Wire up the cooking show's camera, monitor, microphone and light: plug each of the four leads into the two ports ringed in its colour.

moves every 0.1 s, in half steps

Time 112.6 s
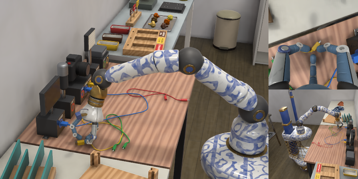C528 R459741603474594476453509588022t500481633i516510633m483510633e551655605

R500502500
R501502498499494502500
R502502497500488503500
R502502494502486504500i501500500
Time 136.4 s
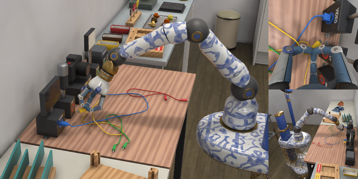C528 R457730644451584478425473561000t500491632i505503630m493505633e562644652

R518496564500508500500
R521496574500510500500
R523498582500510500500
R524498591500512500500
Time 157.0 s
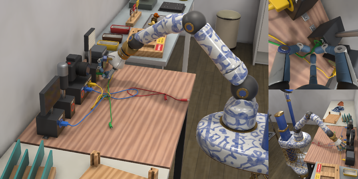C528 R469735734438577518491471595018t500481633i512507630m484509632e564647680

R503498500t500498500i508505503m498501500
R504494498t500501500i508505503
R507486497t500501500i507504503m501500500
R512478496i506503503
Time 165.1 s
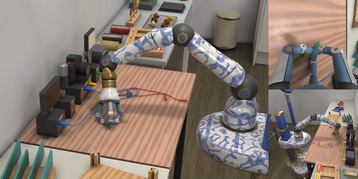C528 R482743637506581441418471451001t500490633i505503629m492506633e552657671

hold
Rt500509494i492496495m512492490
hold
hold
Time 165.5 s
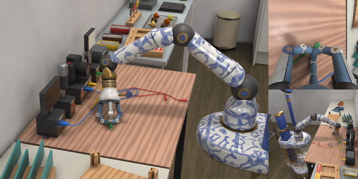C528 R482743637506581441418471451001t500491633i505503630m492506633e552657671

hold
hold
hold
hold
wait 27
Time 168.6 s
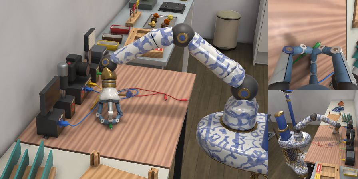C528 R482743637506581441418471451001t500491633i505503630m492506633e552657671

hold
hold
hold
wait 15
R502486501
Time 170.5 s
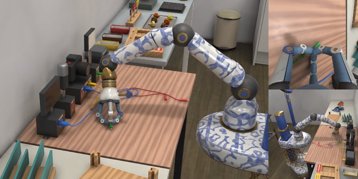C528 R482743637506581441418471451001t500491633i505503630m492506633e552657671

R502472501500502500500
R501460508500506500500
R502454518500512500500
R503454541498518499500e527470507
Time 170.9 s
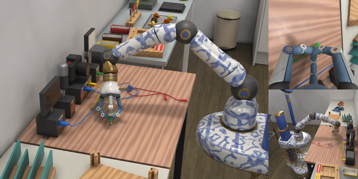C528 R482736639503581441416470455001t500491633i505503630m492506633e555653671

R505458562498524499500
R505470579498530499500
R505484589498534499500
R505492589498536499500
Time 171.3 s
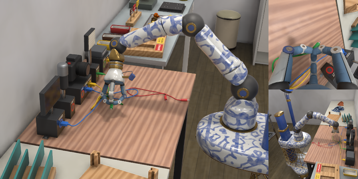C528 R483729655491580441408471474001t500491633i505503630m492506633e562647676

R506496582498538499500
R506498578500538500500
R506498575501538498500
R505498572500538497500m513491490
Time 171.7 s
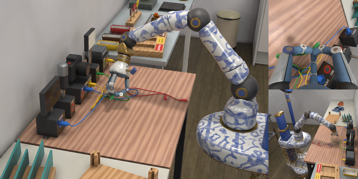C528 R484728672475580445404471502001t500491633i505503630m492506633e568643680

R505498569498538499500t500510493i491495493m513491489
R504498567499538502500t500509494i492495494
R506498565500538500500
R506498565498538499500m513491489
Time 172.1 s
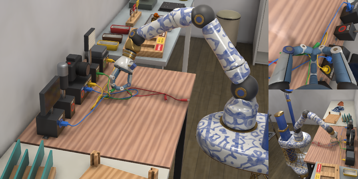C528 R484728687461579453408472529000t500491633i505503630m492506634e573640682

R504498567498538499500t500510493i491495493
R504500564500538500500
R504498564500538500500
R505498562499538502500
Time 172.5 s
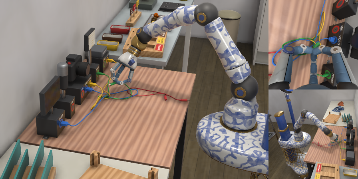C528 R485728702450579465420473554000t500491633i505503630m492506634e576639683

R503498566499538502500
R504498567500538500500
R503498568500538500500
R503498568499538502500
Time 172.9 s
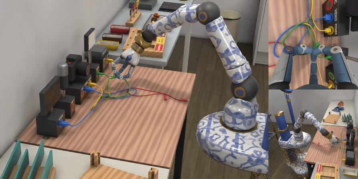C528 R486728716442579480439473574000t500491633i505503630m492506634e578638684

R504498571499538502500
R503496576500538500500
R504498581500540500500e489508502
R503500583499538502500m514490488e484512506
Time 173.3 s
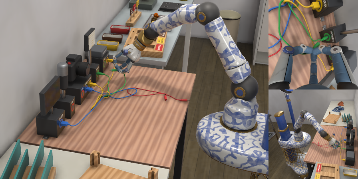C528 R486727734438578497463474589000t500491633i505503630m492506634e577639685

R501500589500536503500t500511492i490494492m515490487
R497504591500532500500t500512491i488493490m517489485
R493510586500526500500t500511492i490494492m515490487
R487518567502520501500t500512491i488493490m517489485
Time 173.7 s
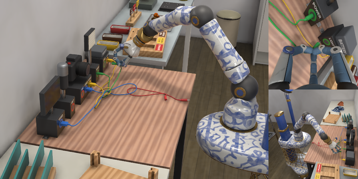C528 R486728753439578510484475596000t500491633i505503630m492506634e572644690

R484522547502512501500t500513490i487493489m517488484
R479524527502506501500
R479524512
R488514504t500512492i489494491m515489486
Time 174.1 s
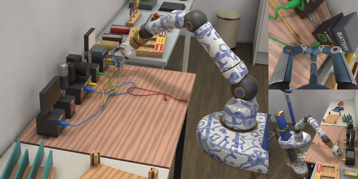C528 R482734760439578515490474596000t500491633i505503631m492506634e567650694

Rt500510493i492495493m513491489
R500500500
Ri491495493
hold
hold
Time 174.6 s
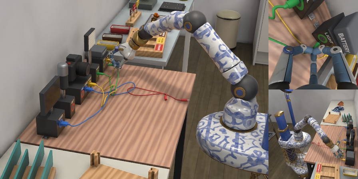C528 R481734760439578515490474596000t500491633i505503631m492506634e567651694

hold
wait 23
R497500500499502502500
R492502501500502503500t500511492i490494491m515490487
R489502502500504503500i489494491m515489486
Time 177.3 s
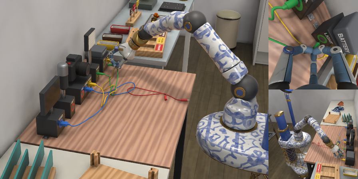C528 R480734760438577515491474596000t500491633i505503631m492506634e567651694

R489502502500504503500
R489500502500502503500
R489500502
R490502503
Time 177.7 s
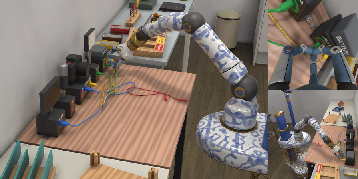C528 R478735761437576517493474596000t500491633i505503631m492506634e566652694

R490502503
Rt500512491i488493490m517489485
Rt500514490i487492488m518488483
Rt500515488i485491486m520487481
Rt500516488m521487480
R494500501
R492500501
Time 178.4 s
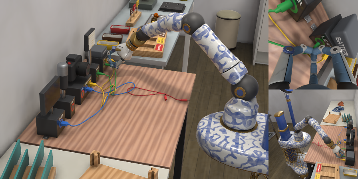C528 R477735761437576517493474596000t500491633i504503631m492506634e565653695

R488502504
R486502502
R485502504
R482502505
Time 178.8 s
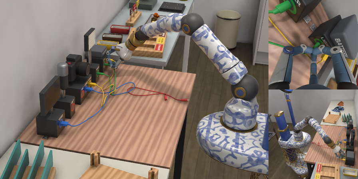C528 R476735761437576516493474596000t500491633i504503631m492506634e564654695

R483502503
R485502504
hold
hold
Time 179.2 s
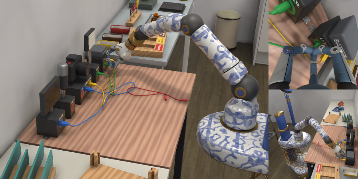C528 R476735761437576516493474596000t500491633i504503630m492506634e564654695

R492502501t500516488m520487480
R496502499t500510492i491495491m514490486
R496500499t500499497i503501498m502498494
R497500500t500491500i511506502m493503498
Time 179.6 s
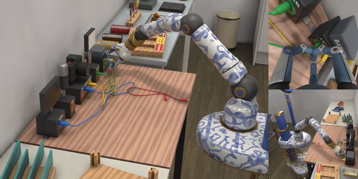C528 R476735761437576517493474596001t500490632i505503630m492506633e564654695

Rt500490501i512507503m491504499
R503500500t500490502i510506504m491504501
R506498499t500497500m496502501
R506494499i505503502
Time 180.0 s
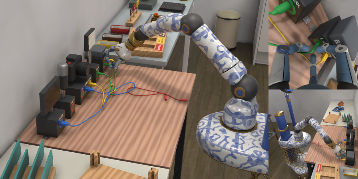C528 R476735761437576517493474596021t500480633i514508632m483510632e564654695

R510486497
R515478496i503502501
R522470493i500501500
R525464493i499500500
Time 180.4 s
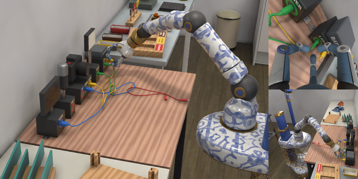C528 R479730760437576517494473596024t500481632i518511633m483510633e567650693

R518476495
hold
Ri499499500
hold
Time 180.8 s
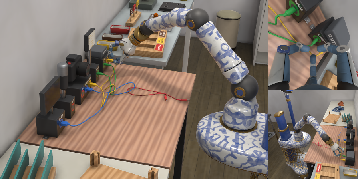C528 R481727760437576517493474596023t500481632i517510633m483510633e569648692

R504496498500498500500
R526486487500490500500
R550476474501480498500
R559478465500472497500
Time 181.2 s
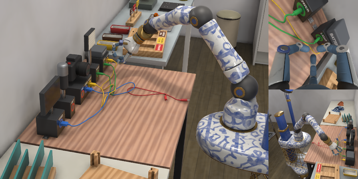C528 R487724757436576513486473595022t500481632i516509633m483510633e574644691

R551490462500464497500
R544496465500462497500
R540498467501462496500
R536500469501460496500
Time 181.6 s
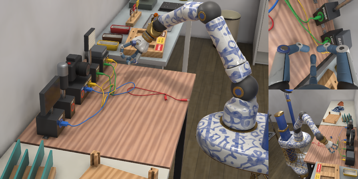C528 R497723749437577496461473588022t500481632i516509633m483510633e581640692

R532504471501460496500
R530504472500460497500
R530504472500462497500
R528502474501462496500
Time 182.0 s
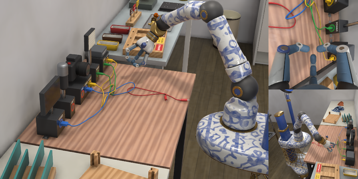C528 R503723742442579479437473573022t500481632i516509633m483510633e583640695

R528502474502462497500
R526502474501460498500e495508507
R526502474501460498500
R526504474502462497500
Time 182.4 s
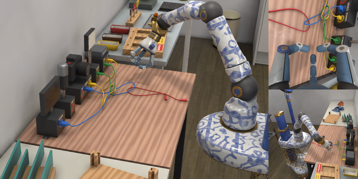C528 R509724736451580465419473552022t500481632i516509633m483510632e583641696

R526502474502462497500
R524502476501462498500
R524502476501462498500
R526502474503462500500
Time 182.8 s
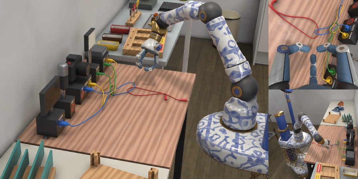C528 R515724730464581454407473526022t500481632i516509633m483510633e582642698

R525502471503462500500
R525502471503462500500
R526502474504462498500
R527502472504462498500
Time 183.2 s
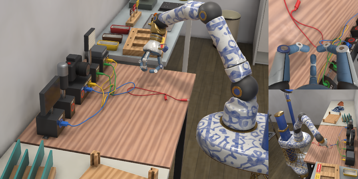C528 R521725724477583448404473498022t500481632i516509633m483510633e582642697

R529502469501462498500
R530502467501462498500
R531502466503462500500
R533504464502462501500
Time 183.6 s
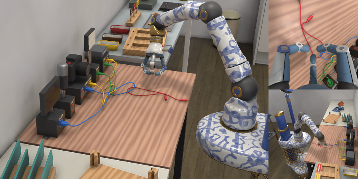C528 R528726717493584446408473471022t500481632i516509633m483510633e582640695

R538504460502462501500
R544508455503464500500
R546512452503466500500
R538522460502478501500
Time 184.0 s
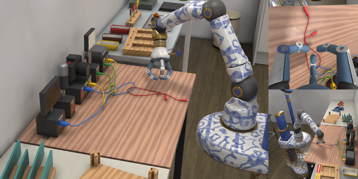C528 R538728708507585447420473447022t500481632i516509633m483510633e585637690

R528530471500490500500
R515520486
hold
R500500500
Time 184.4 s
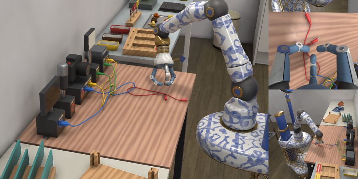C528 R542732704509585447422473444022t500481632i516509633m483510633e586635688

hold
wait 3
R504516491500498500500
R508534481
R508538479
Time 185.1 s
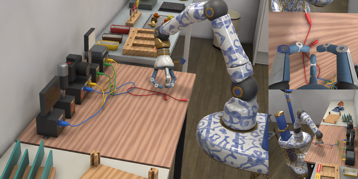C528 R542735702509585447422473443022t500481632i516509633m483510633e586636689

R504532483
R502526487
R502524490
R501518491
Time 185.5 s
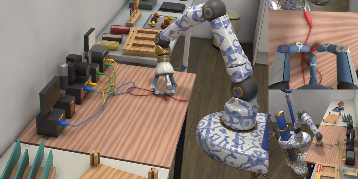C528 R543742699509585447422473443022t500481632i516509633m483510633e584637689

R503514492
R501508496
Rt500500501
hold
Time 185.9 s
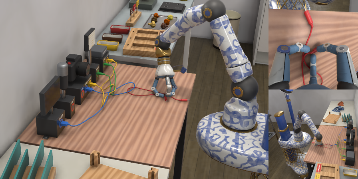C528 R544743698510585448422473443022t500482632i516509633m483510632e584637689

hold
R500502497500500500500t500504501i495497500m504497500
R501500496
Ri495497500m504497500
R501502498t500503501i495497500m504498500
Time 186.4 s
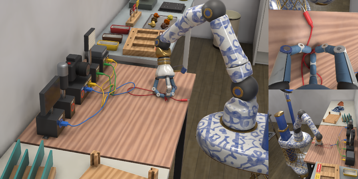C528 R544743697510585448422474443012t500486632i512507633m487507633e584637689

Rt500504500i499500499m504498500
R500504500t500504500m500500499
Rt500504500i500500499m500500499
Rt500504500
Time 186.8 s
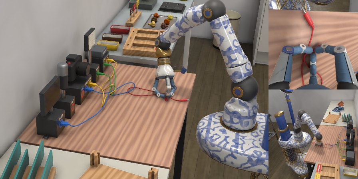C528 R544744697510585448422473443009t500490632i511507632m488507632e584637689

R500502500497500500500t500504500
R500500500494500498500t500505500i501500501
R500500500490500498500t500505500
R499500502490500498500t500502499i498498499m503498499
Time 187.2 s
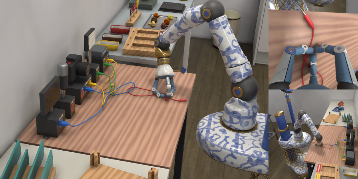C528 R544743697510582443422471444007t500494633i512507633m488508633e583638691

Rt500506495i491495494m509494494
R500498500t500510491i485492489m515490489
Rt500511491
R500498500t500509494i492495495m511491492
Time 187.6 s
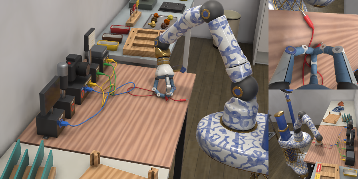C528 R544743697511581442422471445002t500494633i507505630m491508632e583639692

R500498500
Rt500509493i492495494
Ri491495494m511491491
hold
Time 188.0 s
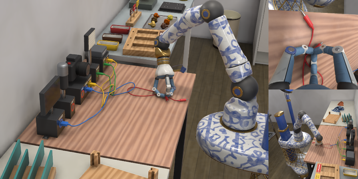C528 R544743697511581442422471445002t500494633i507504630m491508633e583639692

R500498500
R500488500
R500474500499502502500
R494462498497510500500
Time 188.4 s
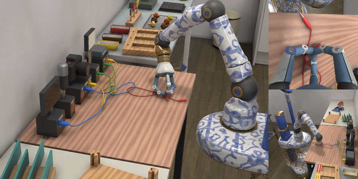C528 R543739697509581442421470446002t500494633i507504631m491508633e584638691

R485454497498518499500
R467456491500526500500
R453460487499532502500
R447472485497536500500
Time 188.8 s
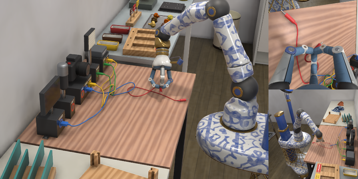C528 R535730695497581441412470463002t500494633i507504631m491508633e587634687

R447482485497538500500t500511492i490494492m512490489
R447490485499538502500t500512491i488493491m514489488
R450494487498538503500t500513490i487492490m515488486
R453498487498540503500i487492489
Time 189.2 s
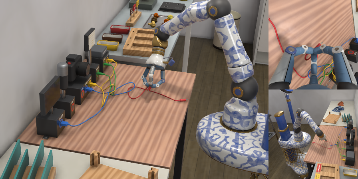C528 R524728692480580443405469490001t500494634i507504631m491508633e588633684

R456500486499538502500
R458498487499538502500t500514489m516488486
R459498488499538502500
R458498487500538503500
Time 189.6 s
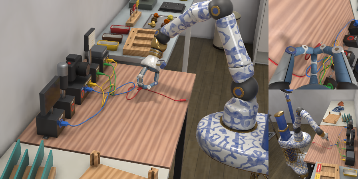C528 R514728690465579450407469517001t500495634i507504631m491508634e589632681

R458498487500538503500t500512491i488493491m514489488
R459498488500538503500t500513490i487492490m515488486
R459498488499538502500t500514489i486492489m515488485
R459498486499538502500
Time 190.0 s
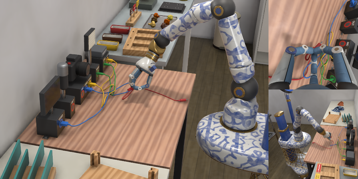C528 R504728687451579462415468543001t500495634i507504631m492508634e590630677

R459498486500538503500m516488485
R459498486500538503500
R456498486500538503500i486491488
R456498486500538503500
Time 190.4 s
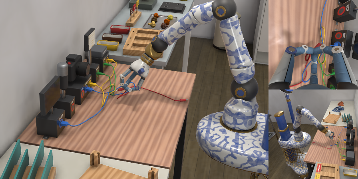C528 R495728685442578478431467565001t500495634i507505631m492509634e590629673

R454498485500538503500
R452498485500538503500
R447500485502538501500
R445500484502540501500
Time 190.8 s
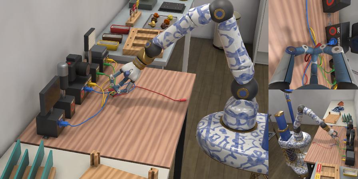C528 R484728682437578495453467581001t500495634i507505631m492509634e587630668

R441502483500540503500
R434506483500538503500
R430512485502534501500
R435516488502526501500
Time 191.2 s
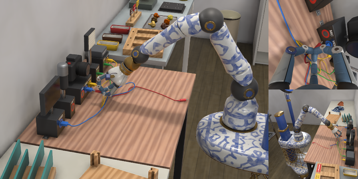C528 R470730679437577512476466591001t500495634i507505631m492509634e575635654

R447520495502518501500
R463524501
R474524502502502501500t500513490i488492490m514488487
R488514504t500511491i489493491m512489488
